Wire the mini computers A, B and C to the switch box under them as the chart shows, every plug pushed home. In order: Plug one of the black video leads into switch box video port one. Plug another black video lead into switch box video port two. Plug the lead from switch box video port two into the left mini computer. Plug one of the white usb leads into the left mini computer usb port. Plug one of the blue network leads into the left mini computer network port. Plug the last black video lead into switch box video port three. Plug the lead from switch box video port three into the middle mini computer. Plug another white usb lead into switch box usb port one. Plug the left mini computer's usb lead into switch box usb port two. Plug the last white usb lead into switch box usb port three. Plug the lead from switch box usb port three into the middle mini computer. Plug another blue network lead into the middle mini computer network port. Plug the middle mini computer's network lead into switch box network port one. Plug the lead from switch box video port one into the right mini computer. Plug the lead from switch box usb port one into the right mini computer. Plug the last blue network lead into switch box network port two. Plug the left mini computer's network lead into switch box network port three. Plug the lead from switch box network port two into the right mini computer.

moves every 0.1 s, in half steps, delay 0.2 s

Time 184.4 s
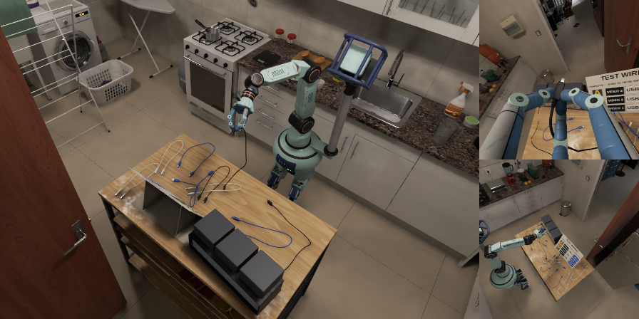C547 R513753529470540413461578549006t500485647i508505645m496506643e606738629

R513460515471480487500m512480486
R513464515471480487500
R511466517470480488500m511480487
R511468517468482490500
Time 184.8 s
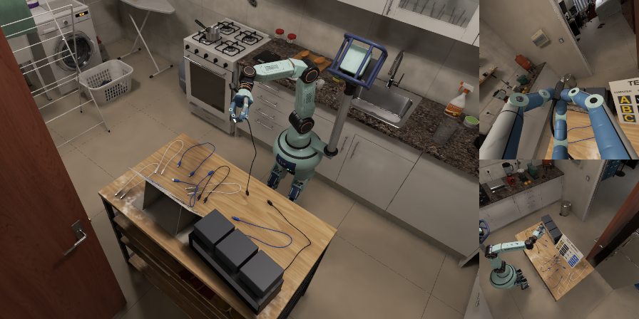C547 R517742532487523404465590526005t500485647i508505645m496506643e604738628

R514472517467482491500
R515476519468484493500
R515478519468484493500
R516480520472488494500i487482488m510479487
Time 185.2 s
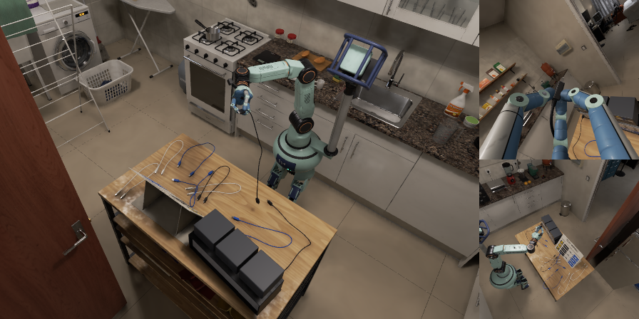C547 R520735536501500400470595500005t500485647i508505645m496506643e602738628

R519484520478490495500
R518486516481492495500t500522488i479488484m516487487
R513488513482492497500t500519490i483490487m512489490
R509490511483492495500
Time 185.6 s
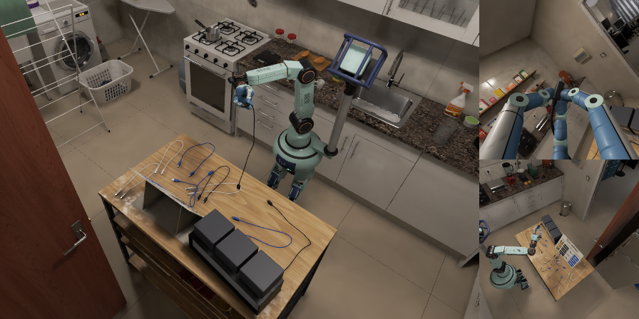C547 R524730540508481402475595480005t500485647i508505645m496506643e601738628

R509492511485494497500
R512494511489498499500
R514496511494500499500
R510496510497500500500
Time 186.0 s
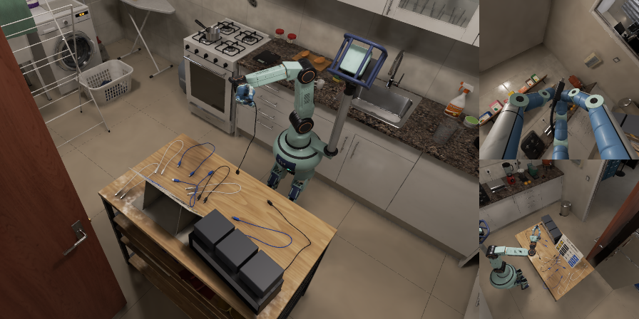C547 R526728543512469406478592467006t500485647i508505645m497507643e601738628

hold
hold
hold
hold
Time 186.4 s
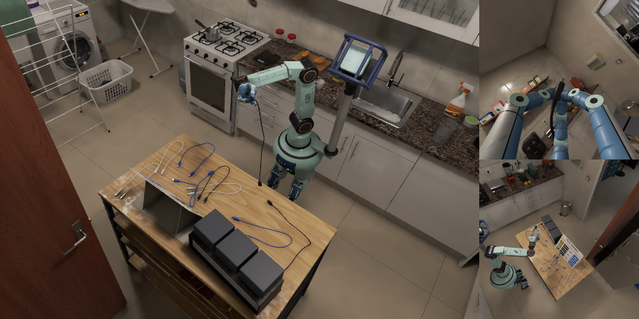C547 R528727545511467406478591465006t500485647i508505645m497507643e603738629

hold
hold
hold
hold
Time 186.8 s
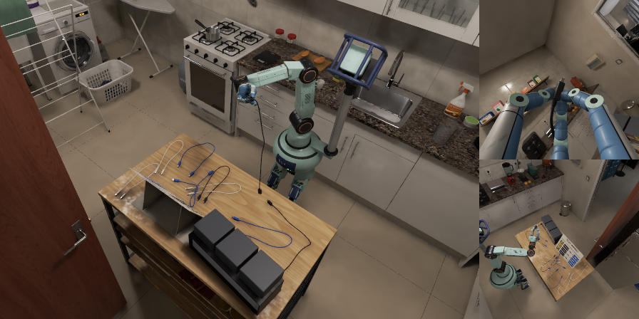C547 R528727545512467406478591465006t500485647i508505645m497507643e603738629

hold
hold
hold
hold
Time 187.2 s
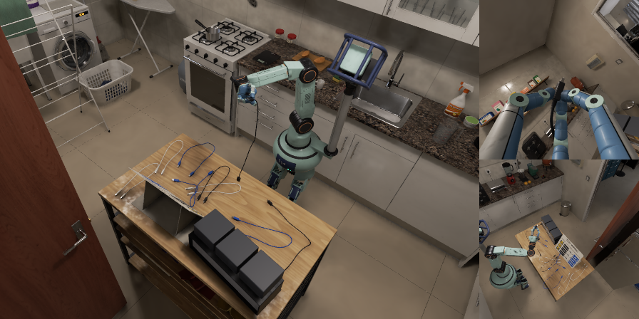C547 R528727545512467406478591466006t500485647i508505645m497507643e603738629

hold
hold
hold
hold
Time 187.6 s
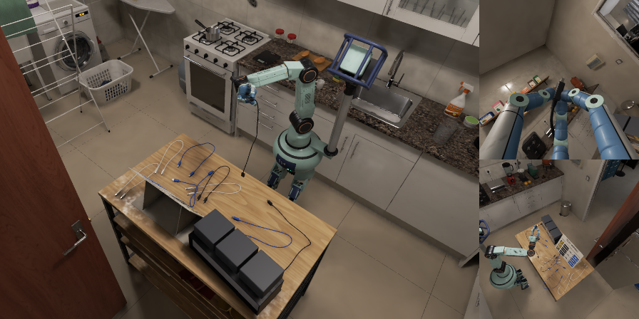C547 R528727545512467406478591466006t500485647i508505645m497507643e603738629

hold
hold
hold
hold
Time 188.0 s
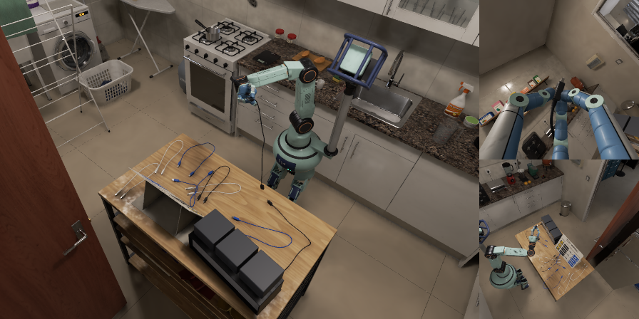C547 R528727545512467406478591466006t500485647i508505645m497507643e603738629

hold
hold
hold
hold
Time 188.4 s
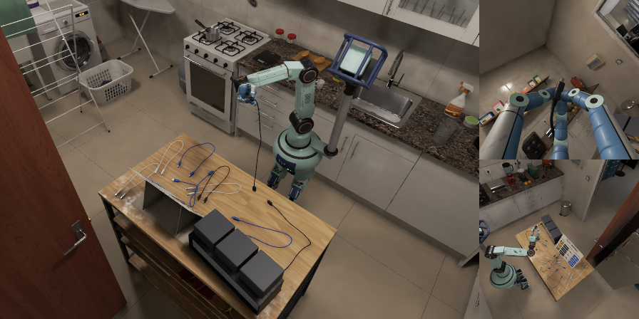C547 R528727545512467406478591466006t500485647i508505645m497507643e603738629

hold
hold
hold
hold
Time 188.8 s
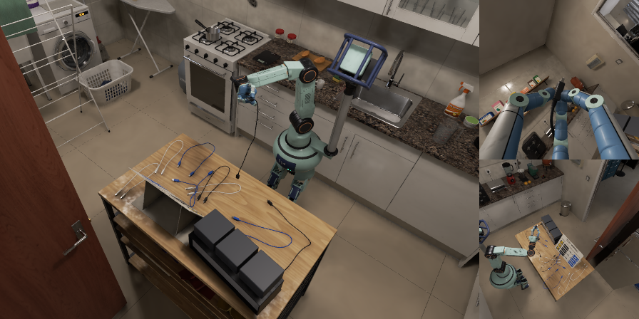C547 R528727545512467406478591466006t500485647i508505645m497507643e603738629

hold
hold
hold
hold
